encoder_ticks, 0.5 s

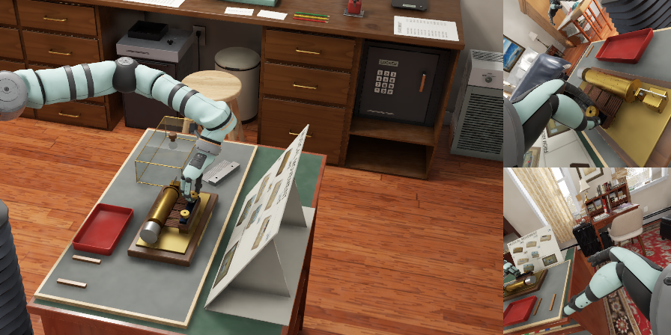R joints 14 54 2 136 -119 61 -125, 412 -135 1013, -5 91 -41, 99 1 -11, 81, tips 13 -10 103, 18 89 104, 3 90 105. L joints 57 83 -53 70 159 -96 -62, 490 464 901, 0 0 -100, -10 100 0, 20, tips 12 -22 105, 18 -54 105, 4 -53 105. Torso joints 209. Base. Camera 1328 -485 1894, -46 67 -58, 81 59 4
2211,2667,2071,3596,690,2743,627,81,13,-10,103,18,89,104,3,90,105,2694,2996,1449,2840,3852,952,1347,20,12,-22,105,18,-54,105,4,-53,105,209,0,0,2048

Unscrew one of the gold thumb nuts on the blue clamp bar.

2210,2667,2070,3594,692,2742,625,81,13,-10,103,18,89,104,3,90,105,2590,3183,1426,3150,3515,1550,1817,1,14,-41,99,17,-44,102,4,-48,103,209,0,0,2048
